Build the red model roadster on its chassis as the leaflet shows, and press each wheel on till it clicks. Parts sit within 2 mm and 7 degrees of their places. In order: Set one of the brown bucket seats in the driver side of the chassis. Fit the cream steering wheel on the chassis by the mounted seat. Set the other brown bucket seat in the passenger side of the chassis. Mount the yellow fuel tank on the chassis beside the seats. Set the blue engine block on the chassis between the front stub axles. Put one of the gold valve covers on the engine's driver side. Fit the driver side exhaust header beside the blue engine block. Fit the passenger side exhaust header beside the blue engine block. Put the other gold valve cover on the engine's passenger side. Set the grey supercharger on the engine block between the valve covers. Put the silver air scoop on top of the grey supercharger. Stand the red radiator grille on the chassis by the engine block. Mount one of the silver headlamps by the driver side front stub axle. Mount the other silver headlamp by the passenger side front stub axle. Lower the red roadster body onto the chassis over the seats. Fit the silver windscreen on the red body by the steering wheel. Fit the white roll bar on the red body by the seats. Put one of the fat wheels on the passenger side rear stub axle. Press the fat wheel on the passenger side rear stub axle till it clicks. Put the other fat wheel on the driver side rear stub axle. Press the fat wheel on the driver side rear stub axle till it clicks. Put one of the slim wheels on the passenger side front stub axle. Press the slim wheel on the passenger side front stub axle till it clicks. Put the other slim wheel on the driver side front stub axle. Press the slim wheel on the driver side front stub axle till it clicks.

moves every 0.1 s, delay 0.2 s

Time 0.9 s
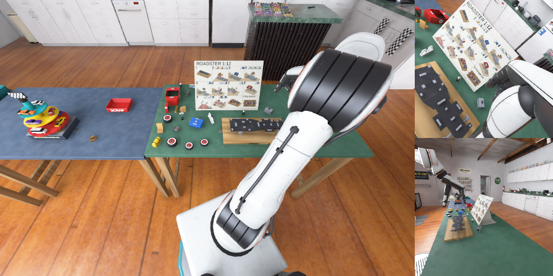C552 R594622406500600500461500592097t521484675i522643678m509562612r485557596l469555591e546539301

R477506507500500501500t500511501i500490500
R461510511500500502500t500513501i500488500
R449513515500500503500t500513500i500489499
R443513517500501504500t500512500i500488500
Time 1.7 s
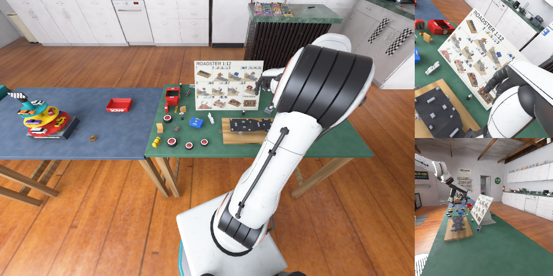C552 R563631416493600499462498592061t522509677i522620678m509562606r486557594l470556584e537537302

R441515518501501507500t500510500i500488500
R441515517501501507500t500510500i500488500
R442515517501501507500t500510500i499489500
R442515518501501507500t500510500i500489500
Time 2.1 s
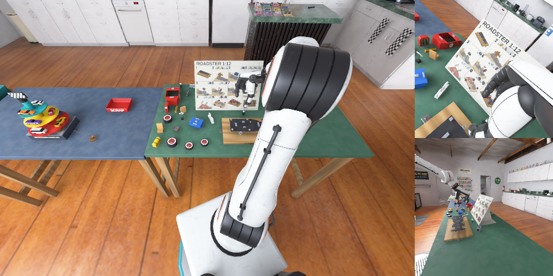C552 R537638424484599499463495593039t522523677i522604678m509562605r486557594l470556584e533538306

R442516518501501507500t500510500i500488500
R442516518501501507500t500511500i500495500
R442516517501501507500t500511500i500495500
R441515518502502507500t500499500
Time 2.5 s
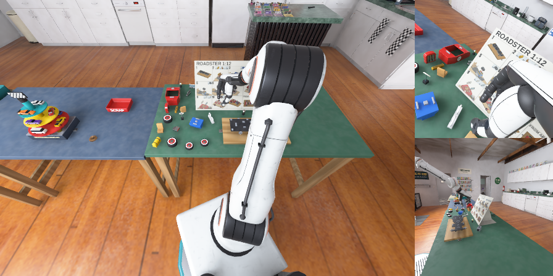C552 R508646433474596498465492593017t522537677i522589678m509562605r486557594l470556584e528541314

R441516518502502507500t501509497i502485496m500500498r500501498l500500498
R442517518501501506500t500502500i500499500m500500501r499500500l500499500
R444517518501501505500m500500501r500500501l500500501
R448516516502501505500t499500502m500500501r500500501
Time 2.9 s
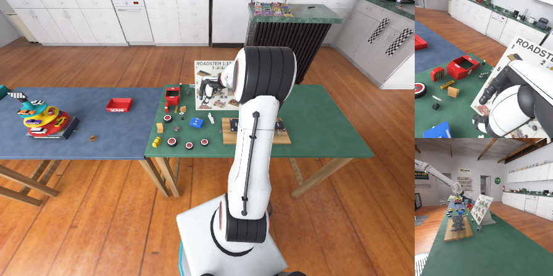C552 R485652440466594499467489594006t522544675i523580676m509562604r486557593l470556583e522546324

R455515513502501504500t500507498i501493498m500500499r500500499l501500500
R469514510502501503500t500502500i500501500m500500499r499500500
R483513506
R493509502i499505501r500500501
